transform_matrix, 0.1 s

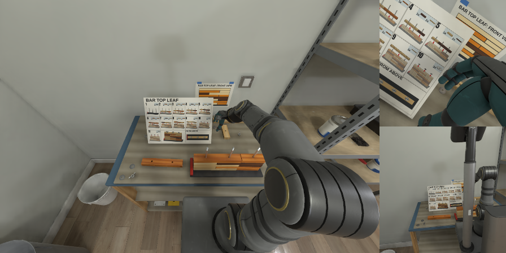R 470 20 244, 0 27 -96, 100 -1 0, 54, tips 13 6 105, 18 72 105, 3 72 105. Base. Head 0 47. Camera 19 159 713, 68 0 -73, 0 -100 0
matrix: 0.007 1.000 -0.003 0.470 0.963 -0.006 0.270 0.020 0.270 -0.005 -0.963 0.244; gripper: 0.054; thumb: 0.013 0.006 0.105; index: 0.018 0.072 0.105; middle: 0.003 0.072 0.105
base: 0.000 0.000 0.000
head: 0.000 0.819

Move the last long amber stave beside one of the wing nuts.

matrix: 0.014 1.000 0.004 0.484 0.976 -0.015 0.219 0.087 0.219 0.001 -0.976 0.224; index: 0.018 0.073 0.105; middle: 0.003 0.073 0.105
